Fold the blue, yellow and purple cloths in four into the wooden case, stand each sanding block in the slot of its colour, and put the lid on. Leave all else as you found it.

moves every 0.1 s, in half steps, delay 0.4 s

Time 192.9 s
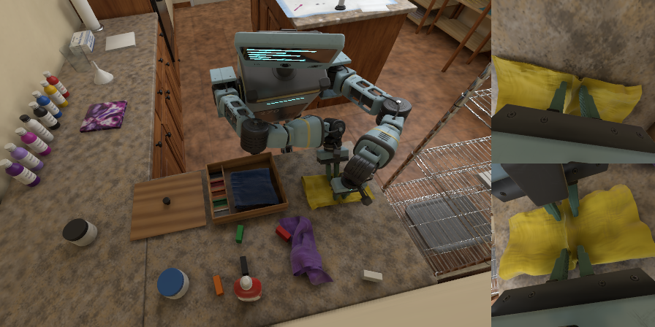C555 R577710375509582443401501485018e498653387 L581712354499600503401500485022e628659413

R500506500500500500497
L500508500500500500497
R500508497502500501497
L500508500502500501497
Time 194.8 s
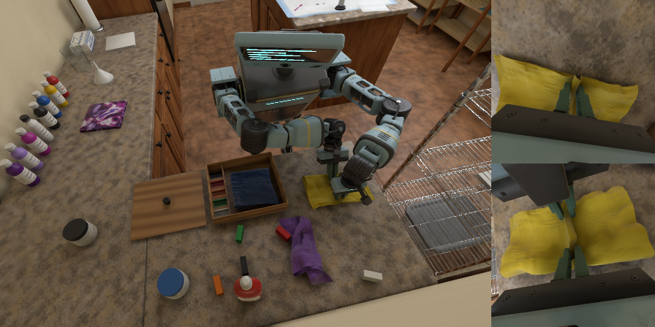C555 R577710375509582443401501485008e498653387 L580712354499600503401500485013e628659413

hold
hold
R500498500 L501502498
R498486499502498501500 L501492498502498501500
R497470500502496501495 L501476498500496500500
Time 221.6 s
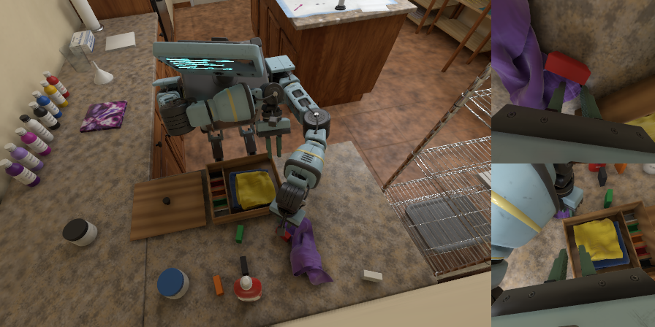C555 R516668376506582443402494481022e438629387 L525712329500600499416500554026e555657400

hold
L501506498501500498497
hold
L500508500500500500497
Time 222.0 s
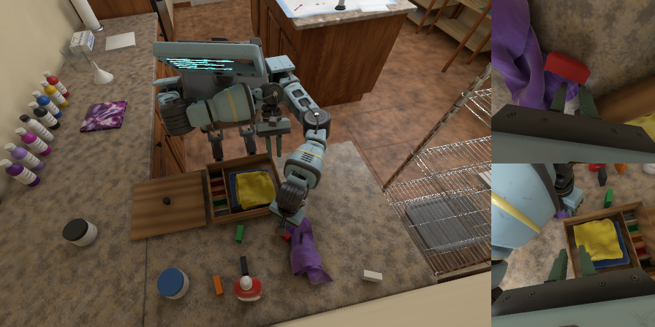C555 R516668376506582443402494481022e438629387 L525712329500600499416500554020e555657400

hold
L500506500500500500497
hold
L500506500500500500497
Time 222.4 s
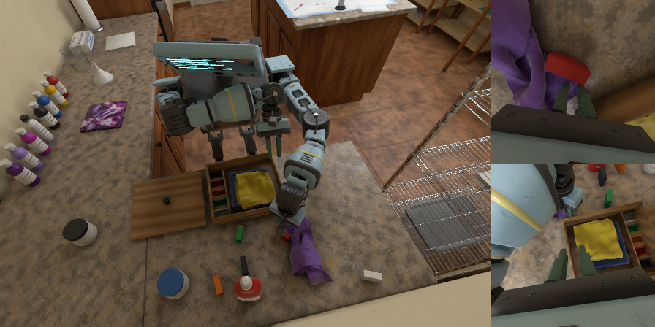C555 R516668376506582443402494481022e438629387 L525712329500600500416500554015e554657400

hold
L502506501500500500497
hold
L501508498502502501497
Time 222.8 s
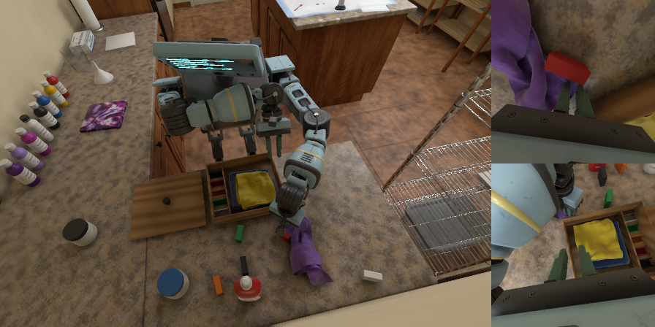C555 R516668376506582443402494481022e438629387 L525712329500600499416500554009e554657400

hold
L500506500501500498500
L500506500501500498508
hold
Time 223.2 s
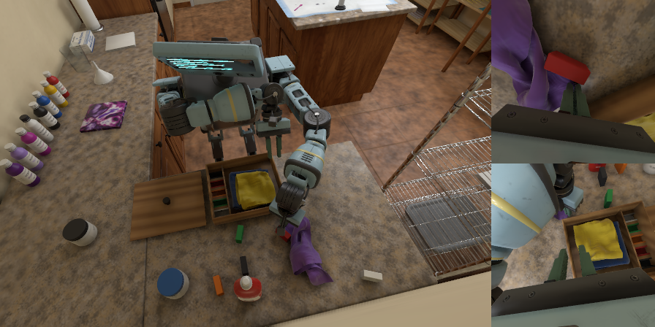C555 R516668376506582443402494481022e438629387 L525712329500600499416500554002e555657400

hold
hold
hold
hold
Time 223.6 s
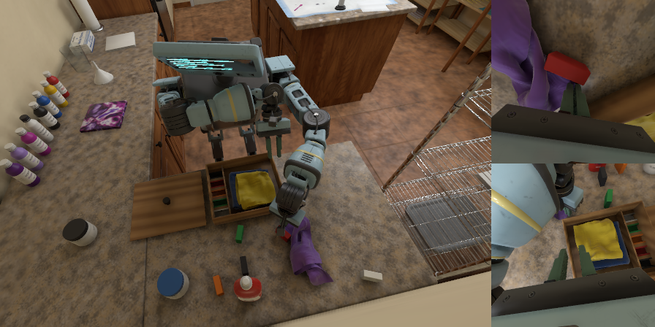C555 R516668376506582443402494481022e438629387 L525712329500600500416500554003e554657400

L500508500500500500490
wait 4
L503496500
L504490501
L506478502
L505472504
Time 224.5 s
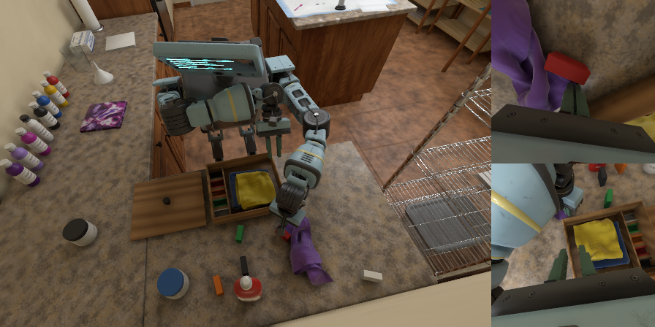C555 R516668376506582443402494481022e438629387 L525712329500600500416500554002e554657400

L503480502
hold
hold
hold
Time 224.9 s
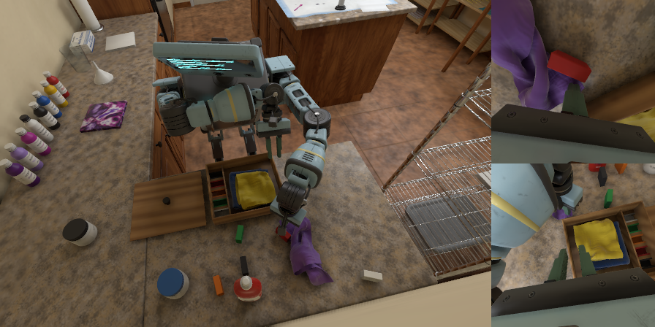C555 R516668375506582443402494481022e438629387 L526710329500600500416500554000e555656400

L500502500500500500540
L500504497500500500540
L500506497500500500540
L501508496500500500527
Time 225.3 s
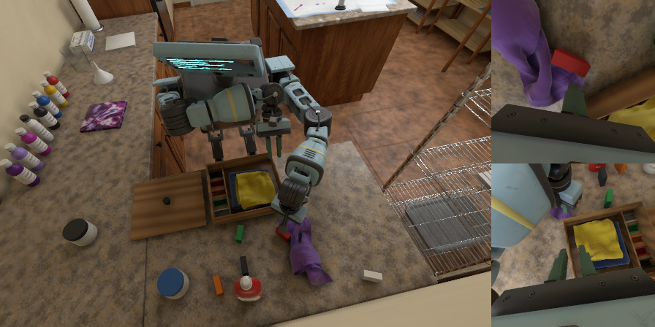C555 R516668376506582443402494481022e438629387 L526707329500600500416500554000e555655401

L501508496
L501508496
L502506494
L505504494
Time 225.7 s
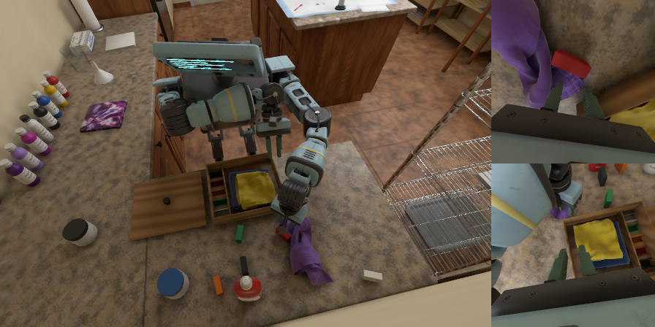C555 R516668376506582443402494481022e438629387 L526708329500600500416500554044e555656400

L505504494
L506504495
L506502495
L504500495
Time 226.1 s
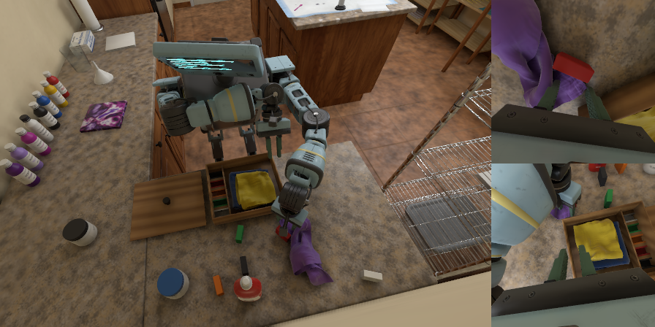C555 R516668376506582443402494481022e438629387 L527709328500600500416500554049e554657400

L501500498
hold
hold
hold
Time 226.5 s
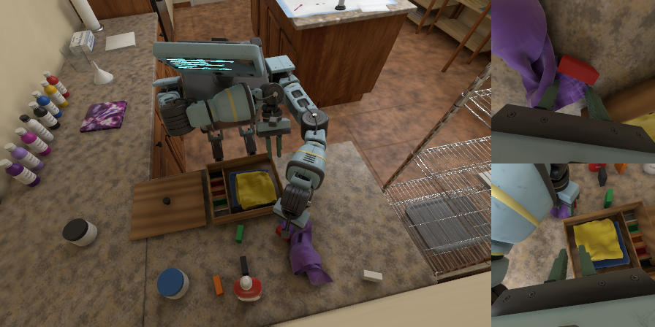C555 R516668376506582443402494481022e438629387 L528710326500600500416500554049e553657399

L500502500
L500506500
L500508500
L501506498
L501506498
L500508500
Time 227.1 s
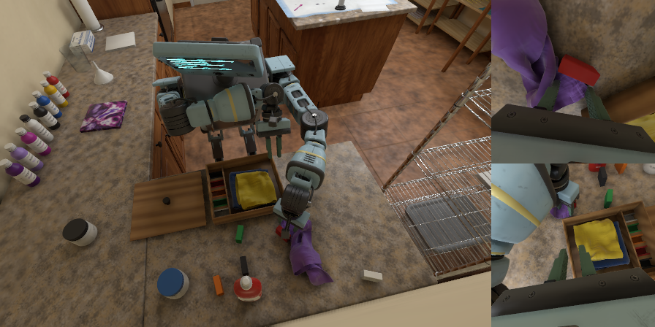C555 R516668376506582443402494481022e438629387 L528710326500600500416500554049e552658399

L499508502
L500508500
hold
L500508500
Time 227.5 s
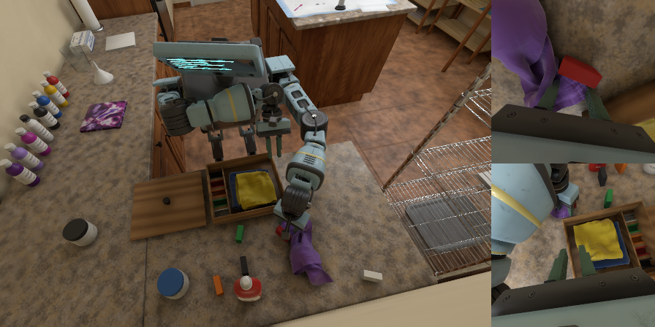C555 R516668376506582443402494481022e438629387 L528712326500600500416500554049e552658399

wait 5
L500508500500500500497
hold
hold
L500508500500500500497
hold
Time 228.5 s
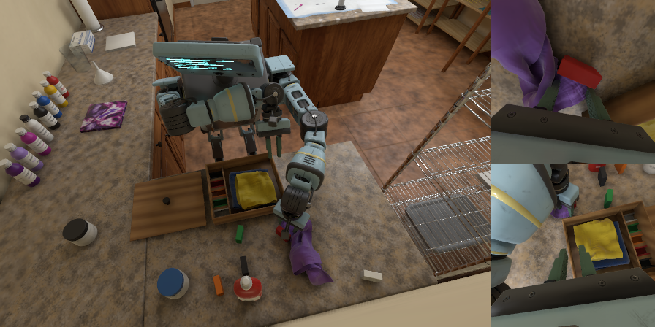C555 R516668376506582443402494481022e438629387 L528712326500600500416500554049e553659399

L501508498501500498497
hold
L500508500500500500497
hold
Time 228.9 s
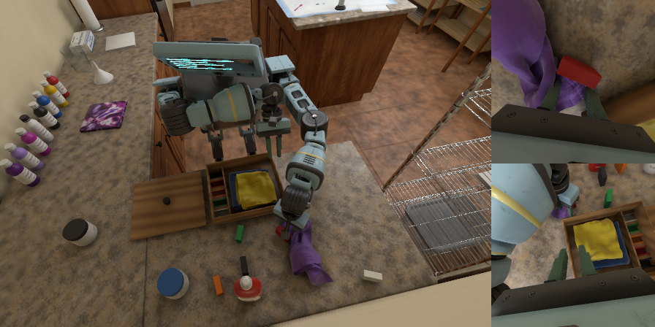C555 R516668376506582443402494481022e438629387 L528712326500600500416500554043e553659399

L503508500500500500497
hold
L501508498500500500497
hold
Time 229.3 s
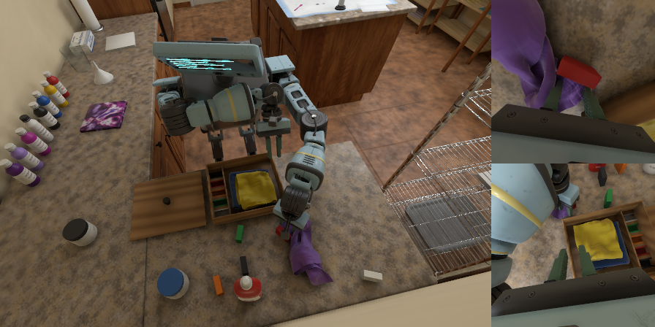C555 R516668376506582443402494481022e438629387 L528712326500600500416500554038e552659399

L500508500501500498497
hold
L500508500500500500497
hold
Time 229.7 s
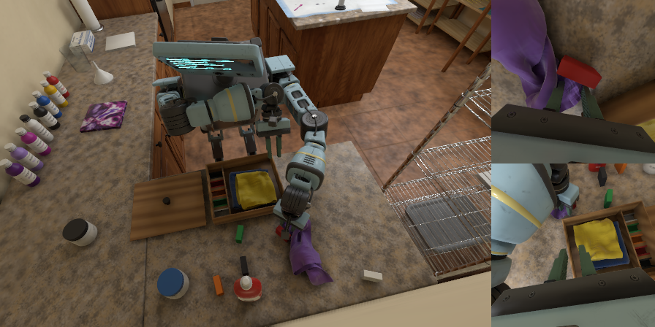C555 R516668376506582443402494481022e438629387 L528712326500600500416500554032e553659399

L503508500500500500497
hold
L503508500500500500497
hold
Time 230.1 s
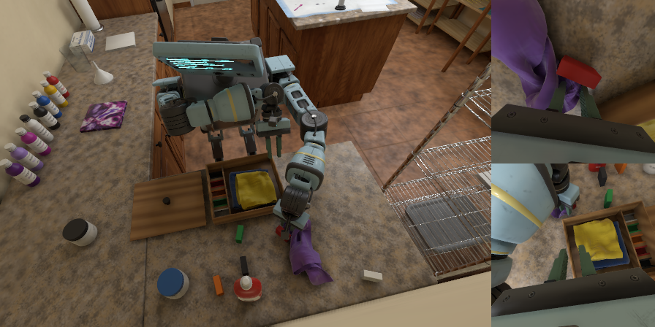C555 R516668376506582443402494481022e438629387 L528712326500600500416500554027e553659399

L500508500501500498497
hold
L500508500500500500497
hold
